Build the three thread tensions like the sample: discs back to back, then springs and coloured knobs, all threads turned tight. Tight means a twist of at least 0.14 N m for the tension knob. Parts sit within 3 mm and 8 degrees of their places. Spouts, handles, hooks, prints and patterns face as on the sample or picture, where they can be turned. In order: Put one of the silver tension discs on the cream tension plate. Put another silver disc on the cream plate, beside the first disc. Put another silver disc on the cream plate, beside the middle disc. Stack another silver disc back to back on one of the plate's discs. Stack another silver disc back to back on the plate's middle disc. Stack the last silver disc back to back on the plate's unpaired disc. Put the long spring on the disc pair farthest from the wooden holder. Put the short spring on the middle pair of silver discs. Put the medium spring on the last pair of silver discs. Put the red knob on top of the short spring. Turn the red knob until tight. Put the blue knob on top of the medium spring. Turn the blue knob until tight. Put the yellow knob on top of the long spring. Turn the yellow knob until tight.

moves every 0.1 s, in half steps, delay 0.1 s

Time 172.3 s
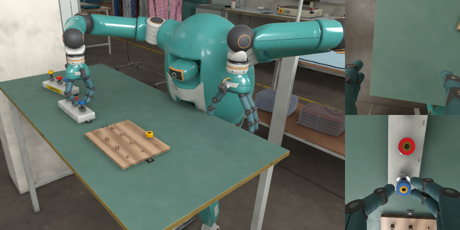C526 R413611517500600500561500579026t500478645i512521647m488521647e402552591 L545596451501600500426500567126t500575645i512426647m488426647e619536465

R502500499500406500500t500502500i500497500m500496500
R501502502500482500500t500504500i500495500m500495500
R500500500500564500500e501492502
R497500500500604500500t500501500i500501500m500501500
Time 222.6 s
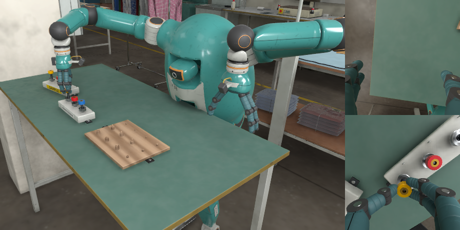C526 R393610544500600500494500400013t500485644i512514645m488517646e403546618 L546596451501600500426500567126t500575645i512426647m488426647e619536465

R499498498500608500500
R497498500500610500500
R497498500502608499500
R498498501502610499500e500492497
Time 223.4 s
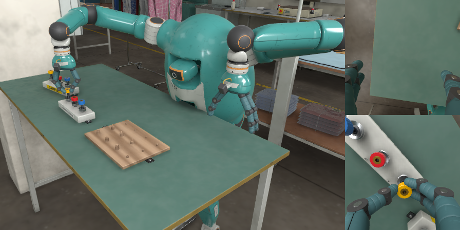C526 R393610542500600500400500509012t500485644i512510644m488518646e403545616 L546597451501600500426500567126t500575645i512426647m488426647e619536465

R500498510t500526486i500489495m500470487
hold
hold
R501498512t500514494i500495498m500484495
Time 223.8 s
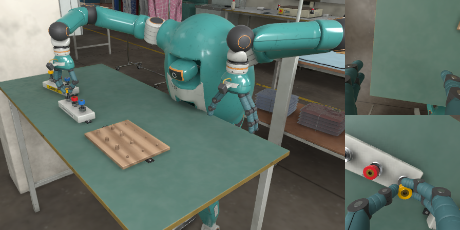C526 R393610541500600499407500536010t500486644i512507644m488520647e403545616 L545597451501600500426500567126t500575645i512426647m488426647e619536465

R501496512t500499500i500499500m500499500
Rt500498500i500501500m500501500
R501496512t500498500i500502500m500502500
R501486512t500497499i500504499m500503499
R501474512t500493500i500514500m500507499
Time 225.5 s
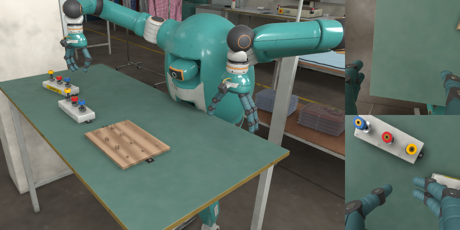C526 R404591555500600500407500538034t500474645i512525647m488525646e409537630 L545597451501600500426500567126t500575645i512426647m488426647e619536465

hold
hold
hold
hold
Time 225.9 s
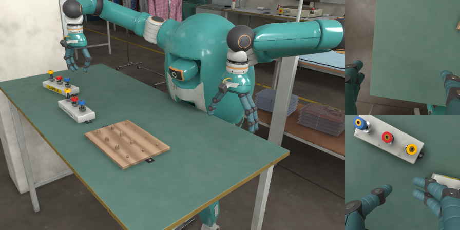C526 R404591555500600500407500537034t500474645i512525647m488525646e409537630 L545596451501600500426500567126t500575645i512426647m488426647e619536465

hold
hold
hold
hold
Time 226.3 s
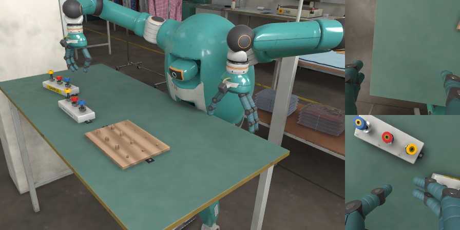C526 R404591555500600500407500537034t500474645i512525647m488525646e409537630 L545596451501600500426500567126t500575645i512426647m488426647e619536465

done
